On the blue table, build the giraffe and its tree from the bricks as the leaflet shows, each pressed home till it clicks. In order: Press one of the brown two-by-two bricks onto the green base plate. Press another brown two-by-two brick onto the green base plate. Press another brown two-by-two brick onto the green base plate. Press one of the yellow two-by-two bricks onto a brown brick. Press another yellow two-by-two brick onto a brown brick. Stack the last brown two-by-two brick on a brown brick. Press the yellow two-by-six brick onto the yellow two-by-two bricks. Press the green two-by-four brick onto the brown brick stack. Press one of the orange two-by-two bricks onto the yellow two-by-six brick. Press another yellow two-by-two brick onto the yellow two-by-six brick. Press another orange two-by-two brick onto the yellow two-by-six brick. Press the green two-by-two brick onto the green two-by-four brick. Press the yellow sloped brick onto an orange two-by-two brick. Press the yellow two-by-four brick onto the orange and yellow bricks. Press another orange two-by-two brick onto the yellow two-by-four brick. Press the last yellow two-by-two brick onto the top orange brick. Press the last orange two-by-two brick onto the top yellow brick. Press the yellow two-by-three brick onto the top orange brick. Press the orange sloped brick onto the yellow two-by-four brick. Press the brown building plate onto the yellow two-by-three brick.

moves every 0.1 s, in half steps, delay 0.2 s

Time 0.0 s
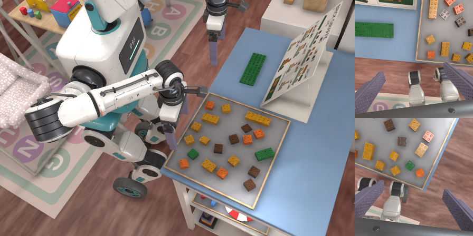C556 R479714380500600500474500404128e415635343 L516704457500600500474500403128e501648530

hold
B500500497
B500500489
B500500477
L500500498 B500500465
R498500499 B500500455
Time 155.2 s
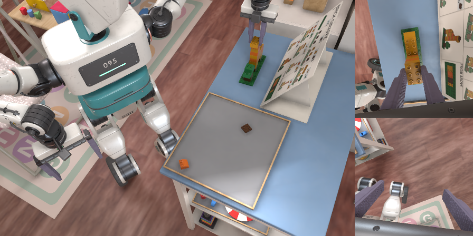C556 R400714352500600500413500450128e328635371 L557726488501600500589499455030e507669545

L500502500501500502516
hold
L500500500500500500500
hold
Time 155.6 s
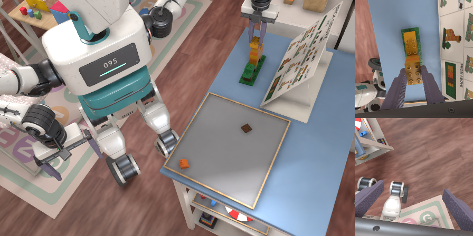C556 R400714352500600500413500450128e328635371 L557726488500600500589500455030e508669544

L500498500
L499486498
L496472495500498500500
L484466478500488500500
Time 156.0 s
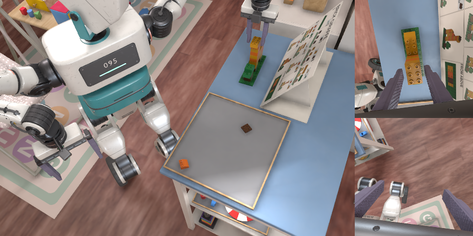C556 R400714352500600500413500450128e328635371 L557726488500600500589500455046e508669545

L470470458500476500500e510476486
L455494433500462500500
L441518413500450500500
L433532403498444501500
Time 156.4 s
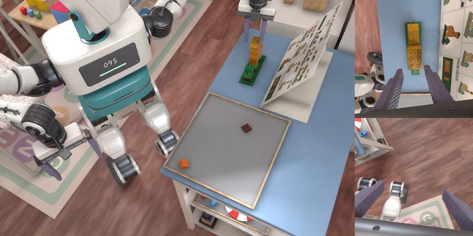C556 R400713353500600500413500450128e329635371 L552720482501600500594500467046e509666543

L432536401498442501500
L432536399498442501500
L432536399498442501500
L430536400498442501500
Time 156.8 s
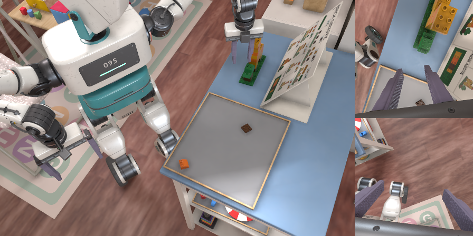C556 R400714353500600500413500450128e329635371 L537726461501600501600499508046e519667535

L430536400498442501500e576622375
L432536399499442503500e554610361
L431534397498442501500e534570360
L429536398498442501500e519534372
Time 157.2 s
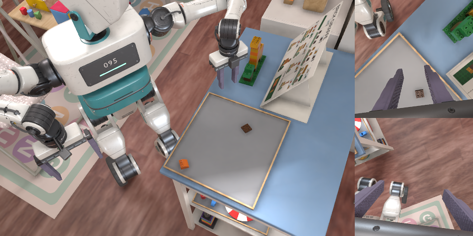C556 R400714353500600500413500450128e329635371 L522734439500600500587500549046e536687513

L430536400498442501500e510506380
L430536400498442501500e503486386
L430536400498442501500e492486384
L430536400498442501500e482494385
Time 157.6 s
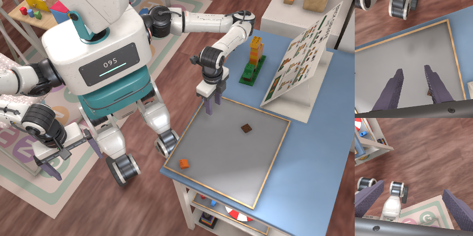C556 R400714352500600500413500450128e329634371 L507742417500600501559499581046e541697483

L430536400498442501500e470508388
L432536399496442501500
L432536401497442503500
L436534411499446503500
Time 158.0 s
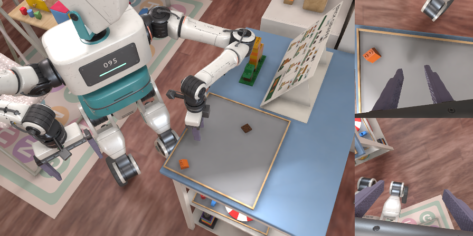C556 R400713352500600500413500450128e329635371 L492749395501600501519499598046e537696457

L444530422498454501500
L461522444498468501500
L477514466498480501500
L490506484
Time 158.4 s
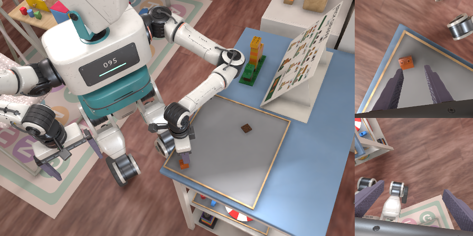C556 R400714352500600500413500450128e329634371 L479756377501600501483499599046e526700437

hold
L500500500499498503500
hold
hold
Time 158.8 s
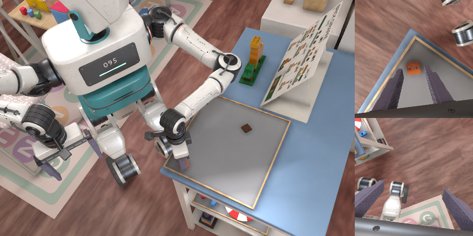C556 R400714352500600500413500450128e329634371 L477757374501600500477500597046e522701433

L502516499
L502530499
L500536500
L500530500500502500460
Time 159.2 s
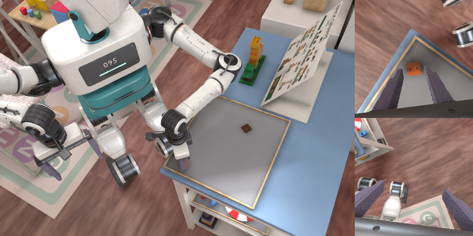C556 R400714352500600500413500450128e329634371 L477760374500600500476500597046e522702433

L500518500500502500460
L500508500500500500460
L500502500499498498460
hold
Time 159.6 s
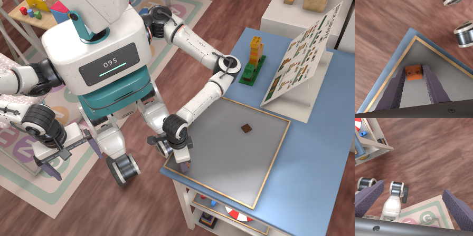C556 R400714352500600500413500450128e328634371 L477765374500600500477500597031e522704434

L500502500500500500500
hold
hold
hold
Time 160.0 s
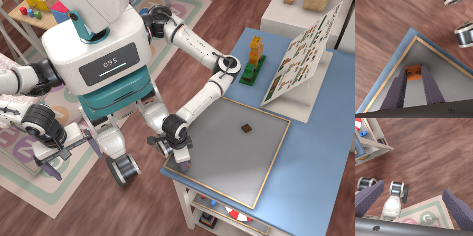C556 R400714353500600500413500450128e329634371 L477765374500600500476500597030e522704434

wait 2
L501488502
L505472507
L518454525500496500500
L533444550500490500500
L550446573500484500500
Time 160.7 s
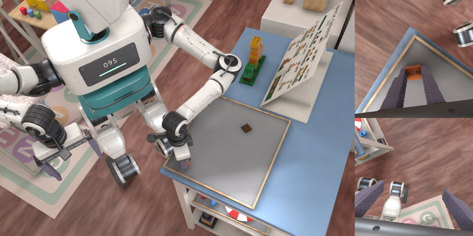C556 R400714352500600500413500450128e329634371 L478761376500600500476500597030e523703434

L562456590501482502500
L567460597503482501500e556468601
L565460598502480499500e546454603
L565460596502480499500e535460609
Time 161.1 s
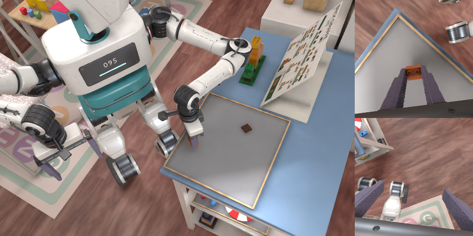C556 R400714352500600500413500450128e328634371 L490750392500600499465501594030e533699448

L565460596503480501500e524470613
L565462598503480501500e515476618
L565462598503482501500e505474624
L565460598503482501500
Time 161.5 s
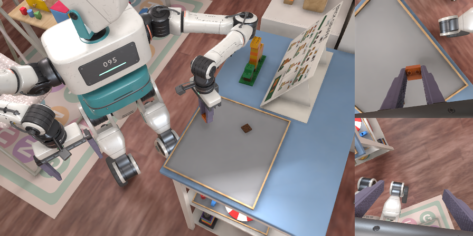C556 R400714352500600500413500450128e329634371 L504741413500600499451501587030e541691473

L565458598502480499500
L565462596502480499500
L566460595502482499500
L566460595502482499500
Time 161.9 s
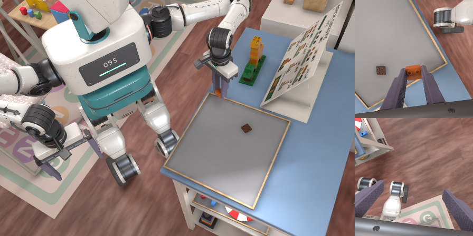C556 R400714353500600500413500450128e328634371 L518732434500600499439501579030e540685501

L565460596502480499500
L565460596502480499500
L565460596502480499500
L565462596502480499500e446478562
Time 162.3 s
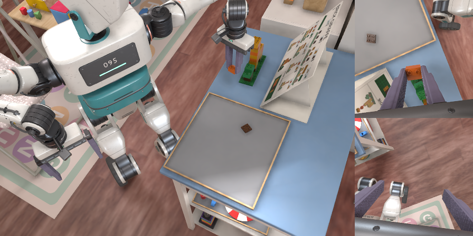C556 R400714352500600500413500450128e328634371 L532723455500600499428500570030e530682524

L564460594502482499500e443456555
L564460594502482499500e439438548
L566462593502482499500e438424535
L562468588501482497500e442424523
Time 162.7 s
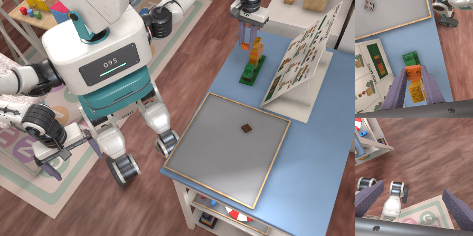C556 R400714353500600500413500450128e328635371 L546715476499600500419500559030e518676538

L554478578501484497500e451430511
L541512560501488497500e462446505
L530550540501492497500e474474505
L516576520500496500500
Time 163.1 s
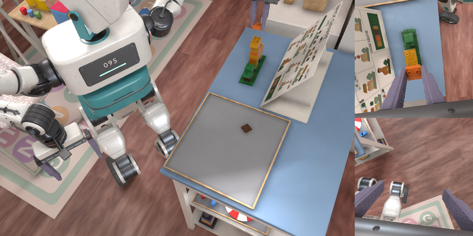C556 R400713352500600500413500450128e328635371 L559709494500600500412500548030e506660543

L506586506500498500500
L501586502
L500580500
L500562500
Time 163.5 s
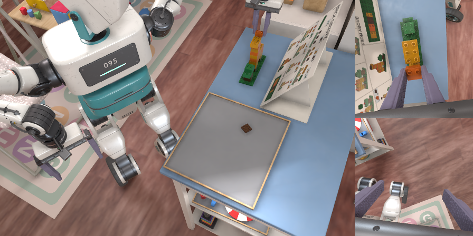C556 R400714353500600500413500450128e328635372 L562726498500600500411500545030e503658544

L500542500
L499522498
L499510498
hold
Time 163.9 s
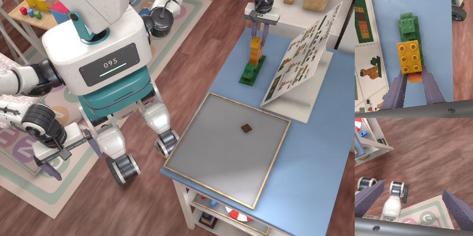C556 R400714352500600500413500450128e328635372 L562738498500600500411500545030e503660544

hold
hold
L499500496
L495502491
L495506491
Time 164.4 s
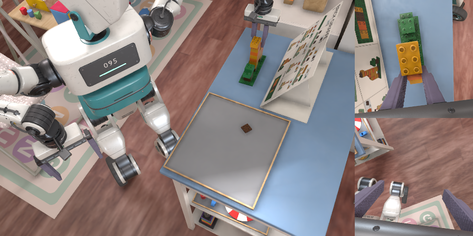C556 R400714352500600500413500450128e328635371 L561739498500600500411500545030e504660544

L499508496
L500510500
L500512500
L500512500
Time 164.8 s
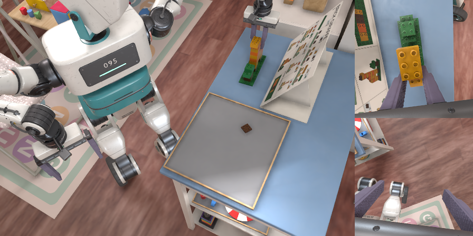C556 R400714352500600500413500450128e328635371 L561740497500600500411500545030e504660544

L498516501
L498516501
hold
hold
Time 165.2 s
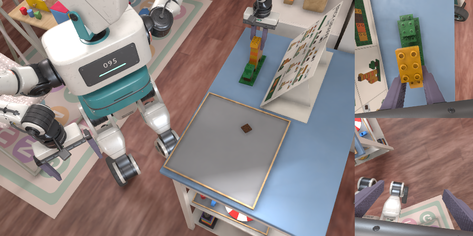C556 R400714352500600500413500450128e328635371 L561741497500600500411500545030e504660544

L500506500
L500502500500500500516
Le501506502
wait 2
L500496500
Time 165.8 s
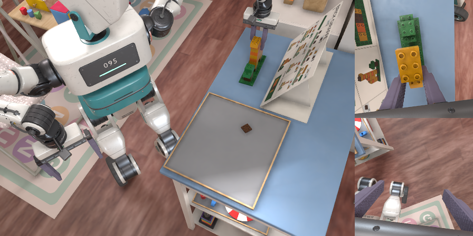C556 R400714352500600500413500450128e329635371 L561741497500600500411500545043e504661544

L500484500
L500468500
L500440500
L500416500
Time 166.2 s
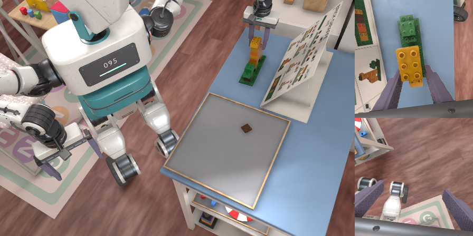C556 R400714352500600500413500450128e328635371 L561739497500600500411500545046e504661545

L498406494501504502500e501494497
L495410485501510502500
L491440463500526500500
L487472441500544500500
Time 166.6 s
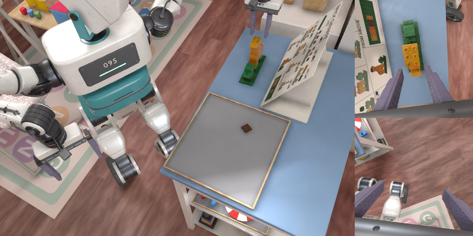C556 R400714352500600500413500450128e329635371 L561721496500600500412500547046e503658544

L483504425501554502500
L481526420501558502500
L481536418500560500500
L481538418498560501500
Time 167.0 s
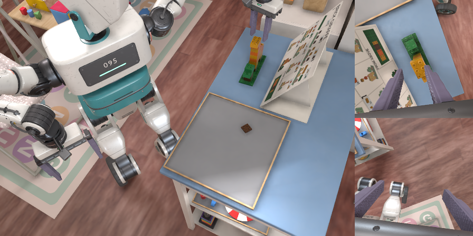C556 R400714352500600500413500450128e329635371 L557717482500600501432499573046e509659540

L481538418498560501500
L480538416500560500500e558552454
L480536416500560500500e557560447
L481536418498560501500e554566442
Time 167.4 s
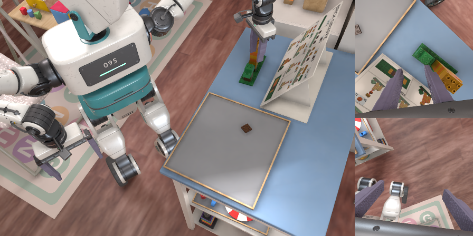C556 R400714352500600500413500450128e329635371 L553725464500600501472499596046e520666533

L481538418498560501500
L483538417499560498500
L481538418500560500500
L481536418498560501500
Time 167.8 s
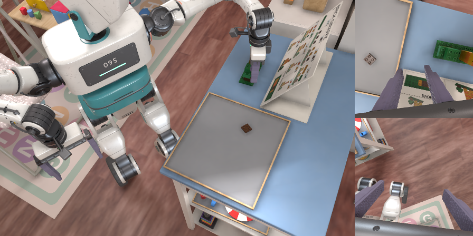C556 R400713353500600500413500450128e329634371 L549733446500600500518500598046e532681520

L481536418498560501500
L481538418499560498500e514546421
L481540418499560498500e510528422
L481542420500558500500e506518430
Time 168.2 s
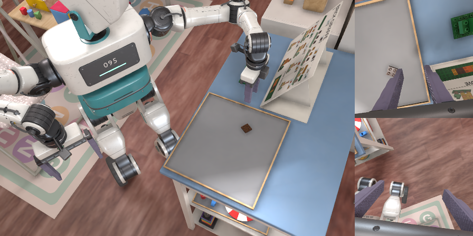C556 R400714353500600500413500450128e329634371 L545741428499600500560500580046e539696501

L485554435498548501500
L489564453497534499500
L494558477499518498500
L497538492
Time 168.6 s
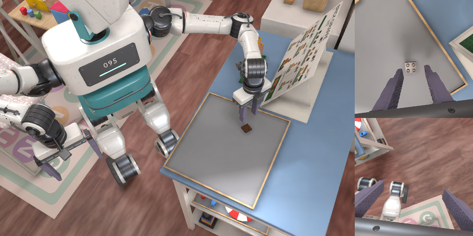C556 R400714352500600500413500450128e329634371 L541752413500600501586500551046e540701486

L499520498498500501500
hold
hold
hold
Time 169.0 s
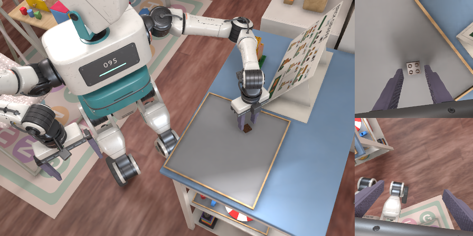C556 R400714352500600500413500450128e329635371 L540759410500600500589500546046e539705484

L500514500
L500528500
L500532500
L502528499
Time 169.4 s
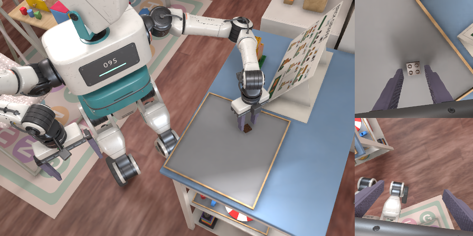C556 R400714352500600500413500450128e329635371 L540761410500600500588500547046e539705485

L500518500
hold
hold
L500500500500500500460
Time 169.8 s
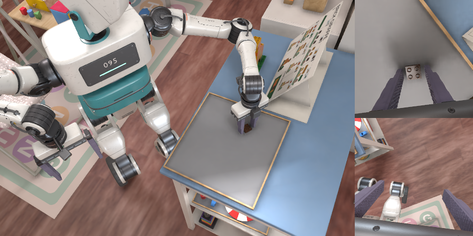C556 R400714352500600500413500450128e329635371 L540766410500600500588500547046e539707485

L500500500500500500460
L500500500500500500460
L500500500500500500460
L500500500500500500490
L500500500500500500490
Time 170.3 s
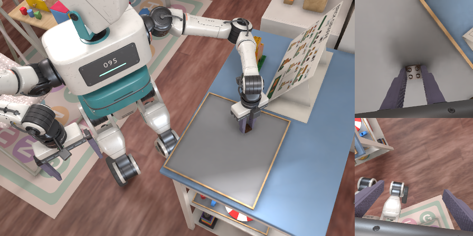C556 R400714352500600500413500450128e329635371 L540766410500600500588500547031e539707485

L500500500500500500490
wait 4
L501486502
L502468506500502500500
L506446521500512500500
L509432543500522500500
L515432571500534500500
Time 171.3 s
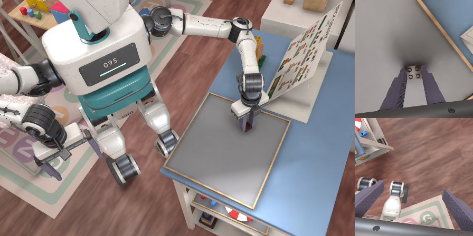C556 R400714352500600500413500450128e329635371 L541763411500600500589500546030e539706485

L519438593502546499500
L520442603503550501500
L521444605501550502500
L523444604501552502500
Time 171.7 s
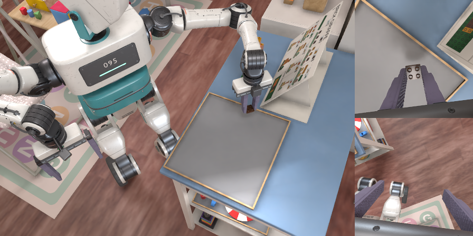C556 R400714352500600500413500450128e329635371 L544749425501600499597499523030e539696499

L523444604503552501500
L523444604502550499500
L521444605502548499500e441442577
L521444605503538501500e439454567
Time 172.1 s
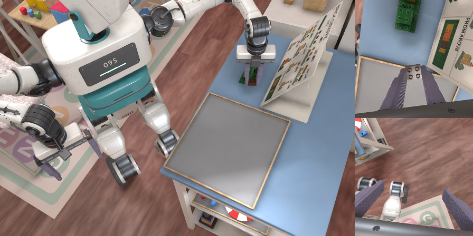C556 R400714353500600500413500450128e328635371 L549736448500600499599500484030e532681521

L523444604501526502500e440468558
L522446601500514500500e443474548
L520450597502506499500e444468539
L516468579e452462526
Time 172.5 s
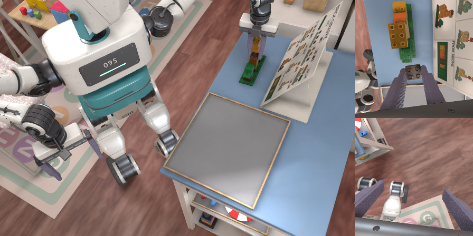C556 R400714352500600500413500450128e328635371 L553724471500600499590500457030e518670536

L512490557e466474517
L508512533
L505524515
L501520504
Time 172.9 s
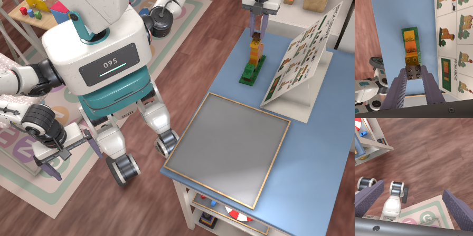C556 R400714352500600500413500450128e328635371 L557717488500600500589500455030e507663543

L500510500
L500504500
hold
hold
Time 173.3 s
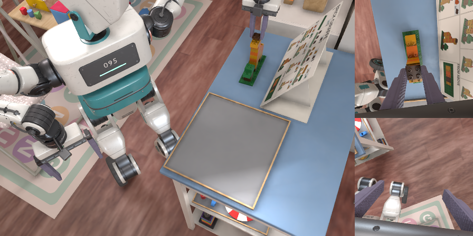C556 R400714352500600500413500450128e328635371 L557720490500600500589500455030e506663544

L499500498
hold
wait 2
L500504500
L500510500
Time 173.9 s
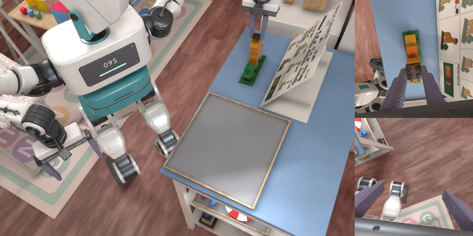C556 R400714352500600500413500450128e329635371 L557721490500600500589500455030e506663544

L500512500
L500512500
L499514503
L499516503
